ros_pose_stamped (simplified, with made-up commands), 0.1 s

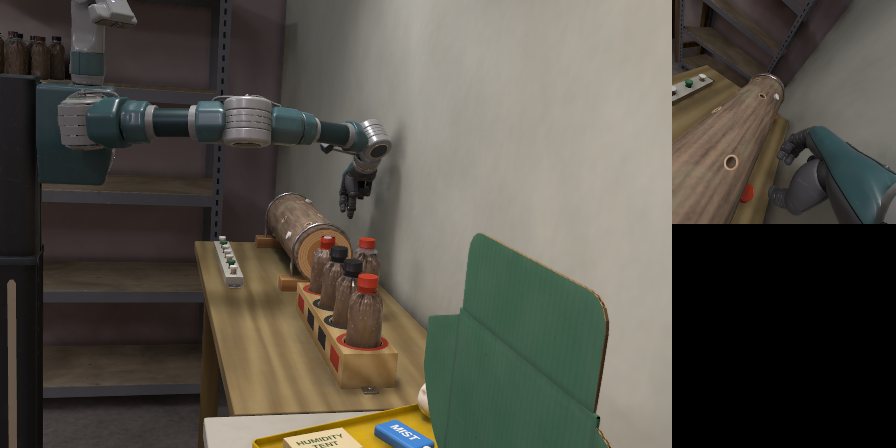R 675 -45 163, -2 8 -100, 7 99 8, 37, tips 15 21 125, 24 73 126, 7 73 125, -10 40 66, -21 39 60. Base. Camera 201 -1799 489, 24 95 -20, 97 -23 7
pose: {position: {x: 0.6747, y: -0.0450, z: 0.1631}, orientation: {x: -0.035, y: -0.999, z: -0.038, w: 0.011}}
gripper: {position: 0.0370}
thumb: {thumb_x: 0.0153, thumb_y: 0.0207, thumb_z: 0.1246}
index: {index_x: 0.0242, index_y: 0.0726, index_z: 0.1258}
middle: {middle_x: 0.0066, middle_y: 0.0728, middle_z: 0.1254}
ring: {ring_x: -0.0097, ring_y: 0.0399, ring_z: 0.0661}
little: {little_x: -0.0214, little_y: 0.0391, little_z: 0.0596}
base: {forward: 0.0000, left: 0.0000, turn_left: 0.000}

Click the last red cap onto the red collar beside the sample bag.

pose: {position: {x: 0.6760, y: -0.0463, z: 0.1516}, orientation: {x: -0.035, y: -0.999, z: -0.035, w: 0.013}}
gripper: {position: 0.0374}
thumb: {thumb_x: 0.0152, thumb_y: 0.0208, thumb_z: 0.1246}
middle: {middle_x: 0.0063, middle_y: 0.0737, middle_z: 0.1254}
ring: {ring_x: -0.0097, ring_y: 0.0399, ring_z: 0.0662}
little: {little_x: -0.0212, little_y: 0.0391, little_z: 0.0598}
